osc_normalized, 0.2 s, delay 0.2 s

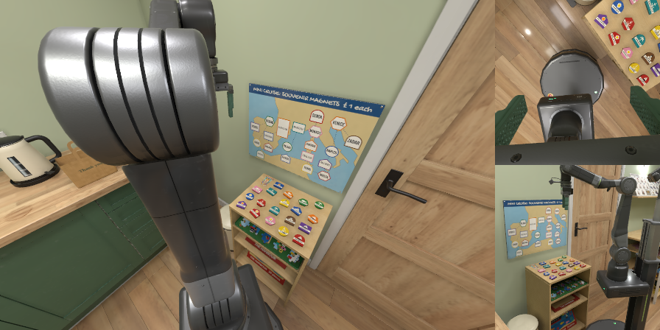R 431 -84 559, 0 0 -100, 0 -100 0, 110. Base. Head -19 37. Camera -86 -27 747, 76 -26 -60, -32 -95 0

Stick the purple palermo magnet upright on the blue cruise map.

[-0.002, 0.004, 0.001, 0.000, 0.000, 0.000, -1.00, 0.180, 0.125, -0.048, 0.000, 0.000]
